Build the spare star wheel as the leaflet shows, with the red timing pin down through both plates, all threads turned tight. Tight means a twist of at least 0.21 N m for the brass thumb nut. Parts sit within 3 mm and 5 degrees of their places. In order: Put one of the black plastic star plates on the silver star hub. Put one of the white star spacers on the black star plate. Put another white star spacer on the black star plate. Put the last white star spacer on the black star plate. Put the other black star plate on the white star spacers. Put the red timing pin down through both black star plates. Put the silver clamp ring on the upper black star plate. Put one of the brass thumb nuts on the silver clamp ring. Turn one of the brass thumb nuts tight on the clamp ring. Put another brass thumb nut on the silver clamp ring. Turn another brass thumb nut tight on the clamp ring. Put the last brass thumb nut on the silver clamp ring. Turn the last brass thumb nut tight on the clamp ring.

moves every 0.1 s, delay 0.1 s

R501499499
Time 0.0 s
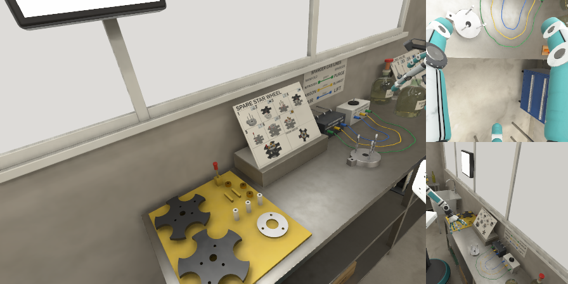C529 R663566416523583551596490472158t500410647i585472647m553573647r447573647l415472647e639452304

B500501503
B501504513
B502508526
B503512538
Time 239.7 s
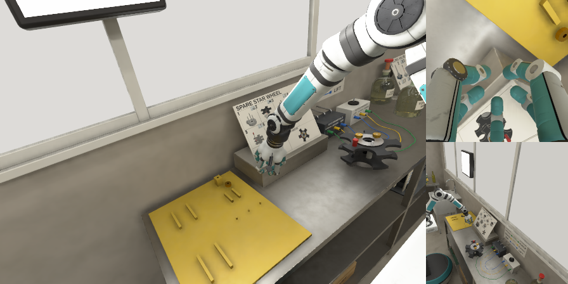C529 R533636427485594531469466589038t500474647i525492646m516522646r484522646l475492646e577507341

R450510509505472494500
R450510511505472494500
R454510512506475495500
R460509511505478496500
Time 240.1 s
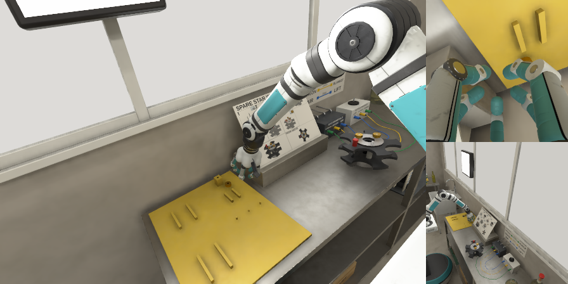C529 R511641431481594530431466564038t500474647i525492646m516522646r484522646l475492646e566516348

R469506509504483497500
R479504507503489499500
R489502503502494500500
hold
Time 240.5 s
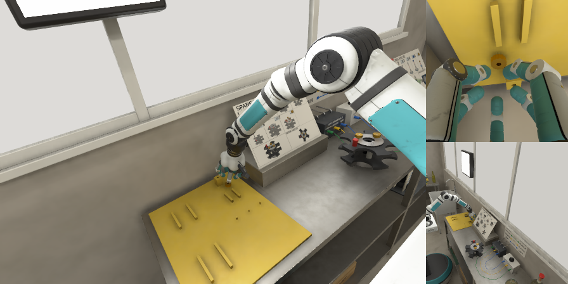C529 R496645435478593530416467542038t500474647i525492646m516522646r484522646l475492646e558524351

R501498500
hold
R502499500500500500500
hold
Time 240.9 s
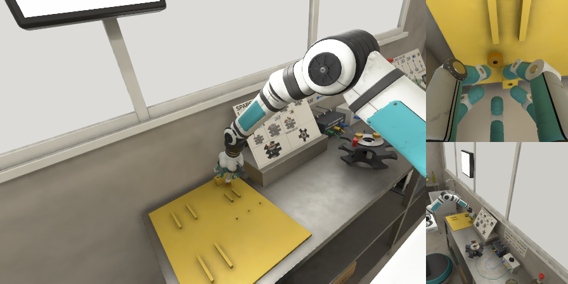C529 R495645435478593530415466540038t500474647i525492646m516522646r484522646l475492646e558524352

R501500500
R500503501497500498500
R499506503494500496500
R498511506491500493500
R498515507488500491500
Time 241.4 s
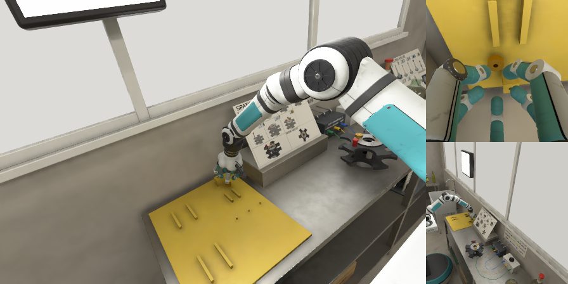C529 R494647436482595524413473542038t500474647i525492646m516522646r484522646l475492646e557527354

R497516506487501491500
R498516505489501492500
R499517504492500494500
R500518502495500496500
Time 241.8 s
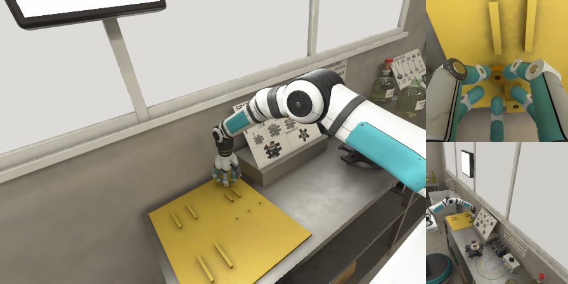C529 R493655438495600507411492546038t500474647i525492646m516522646r484522646l475492646e551542361

R501515501
R501511500
hold
hold
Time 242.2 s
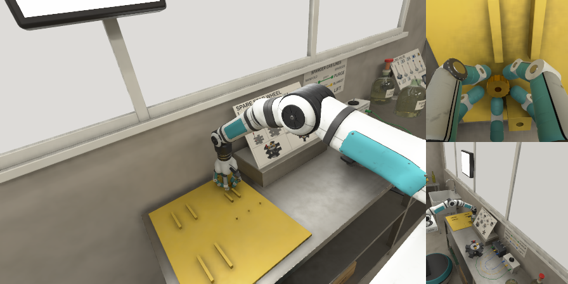C529 R493661439497600504411496546038t500474647i525492646m516522646r484522646l475492646e549550364

Rt500499500
hold
hold
R503500500
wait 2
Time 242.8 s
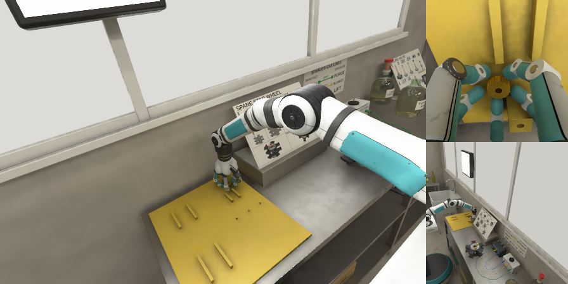C529 R493661439497600505411496546038t500473646i525492646m516522646r484522646l475492646e549550364

hold
Rt500501500i499501500m499499500r501499500
Rt500505500i496502500m497496500r503496500l504501500
Rt500508500i492503500m495493500r505493500l507502500
Rt500504500i496501500m497496500r503496500l509502500
Rt500504500i496501500m497496500r503496500l504501500
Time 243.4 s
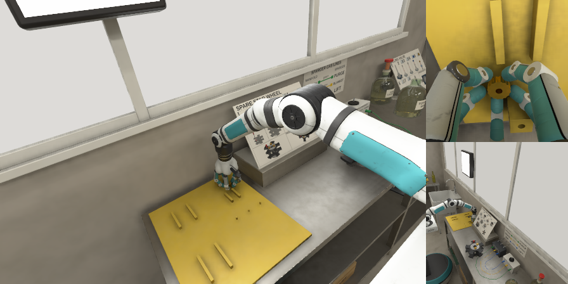C529 R494661439497600505411496546028t500479646i521493647m513518647r487518647l479493646e549550364

Rt500499500i499500500m500499500r501499500
Rt500504498i494502497m496494497r504494497l504502497
Rt500508496i488504494m493490493r507490493l510503494
R501498500t500511494i485505491m490487491r510487491l514505492
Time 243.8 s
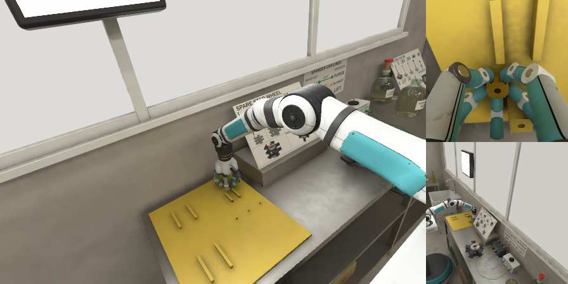C529 R494661439497600505411496546024t500480646i519493646m512516646r488516646l481494646e549550364

R501490500t500510495i486505492m491488492r509488492l513504493
R501482500
R501477499
R501476500m492489493
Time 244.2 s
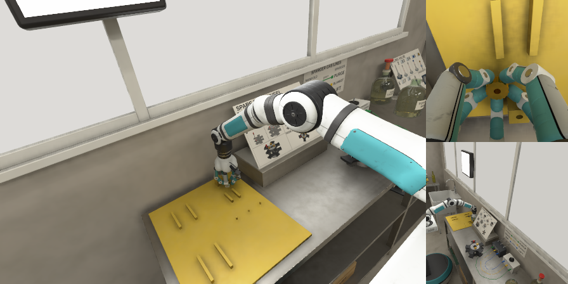C529 R493655439497600505411495546023t500481646i519493646m512516646r489515646l482494645e550547363

R501481500
R502487500
hold
R501497500
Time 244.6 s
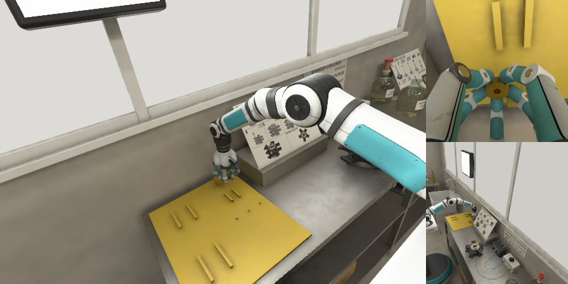C529 R494650439497600505411495546023t500481646i519493646m512516646r489515646l482494645e551544362

hold
hold
R511496494501497501500
R522493487503493501500
R533488480505490501500
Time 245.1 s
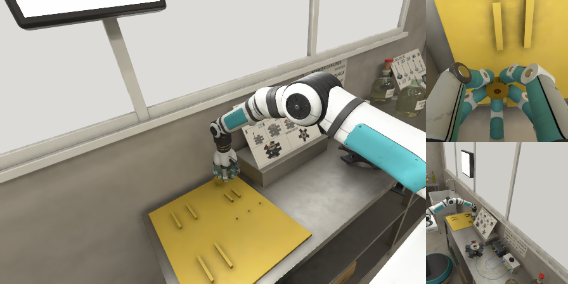C529 R495650438497600505410495544023t500481646i519493646m512516646r489515646l482494645e552542361

R540487476506488501500
R545486475507487501500
R548487476507486501500
R549487477506486500500
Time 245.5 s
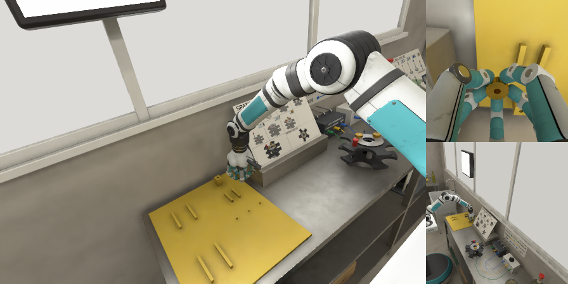C529 R511645429493599514404490528023t500481646i519493646m512516646r489515646l482494645e562522352

R550487479505487499500
R550486482505487498500
R550486484505488498500
R551487486505488497500
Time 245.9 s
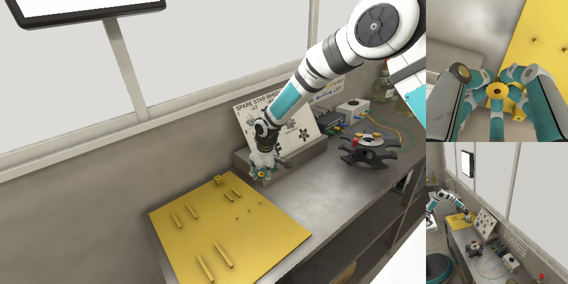C529 R534638420490597522401489504023t500481646i519493646m512516646r489515646l482494645e577506340

R552488489504488496500
R553488493503489495500
R553488496503490495500
R553488497503490495500
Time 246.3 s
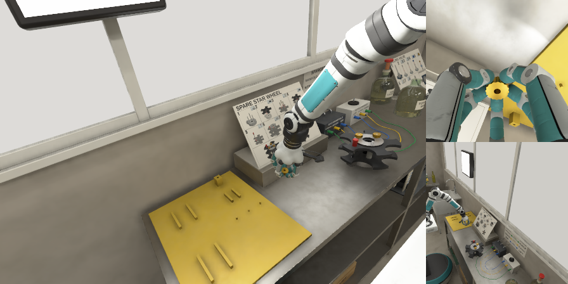C529 R557633416491596526401494486023t500481646i519493646m512516646r489515646l482494645e588500332

R553489499502489494500
R553490502501489494500
R553490504500490494500
R553490505500490494500
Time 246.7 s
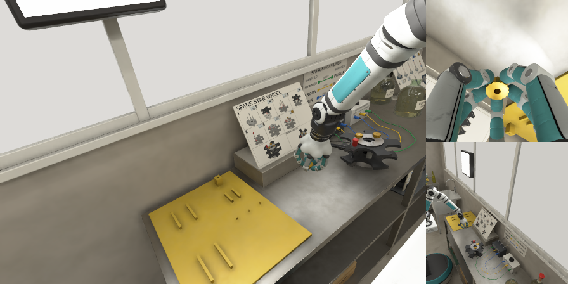C529 R577629416493596528404501472023t500481646i519493646m512516646r489515646l482494645e594498328

R552491507499490494500
R552492509498490493500
R552492512498490493500
R551493515497490494500
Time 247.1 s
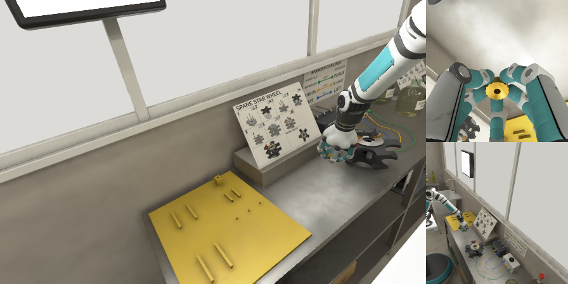C529 R602625420498597525411510456023t500481646i519493646m512516646r489515646l482494645e601498328

R551494517496490495500
R550494519496489496500
R548494522495489497500
R546495525494489497500
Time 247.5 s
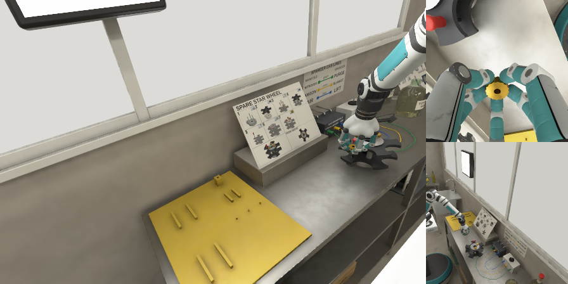C529 R624623428501598519420512442023t500481646i519493646m512516646r489515646l482494645e608502337

R545496528493488498500
R544496531492488499500
R542497532491488500500
R535502528493490500500
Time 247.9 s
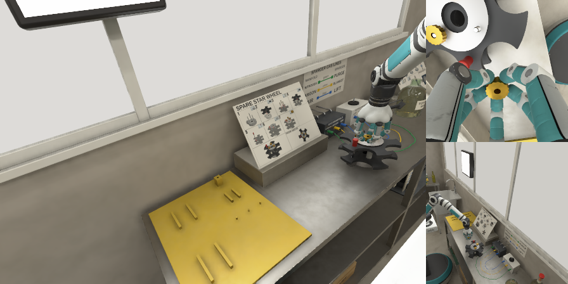C529 R641622439500600509430507429023t500481646i519493646m512516646r489515646l482494645e615510348

R528506522495492500500i487506492r508489493l513503493
R517508513497495499500
R507509505499498499500
R501505500
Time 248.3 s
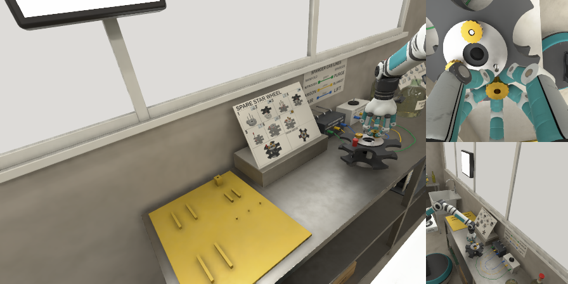C529 R654625449499600499439499420023t500481646i519494646m512516646r488515646l482494645e622522360

hold
R500499499
hold
hold
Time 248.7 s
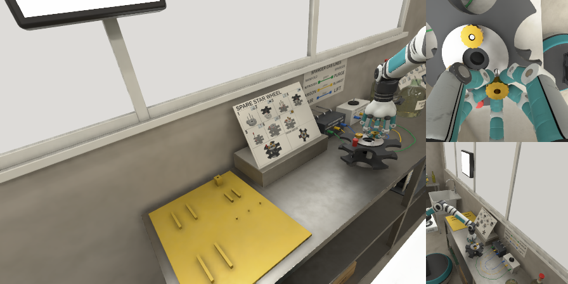C529 R654626449500600500440500420023t500481646i519494645m512516646r488515646l482494645e623524361

hold
R498498498
R497498498
hold
hold
